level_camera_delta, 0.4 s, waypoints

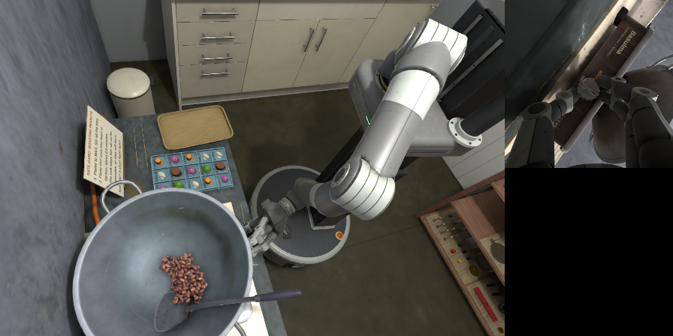R 127 893 229, -76 23 -60, 17 -83 -53, 34, tips 0 -29 178, 30 22 177, 0 28 179, -30 113 166. Base. Camera 950, 16 86 49, 98 -18 0

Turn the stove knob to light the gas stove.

R500500499500500500480t500521498i500484494m500485498r500501500 B500500500
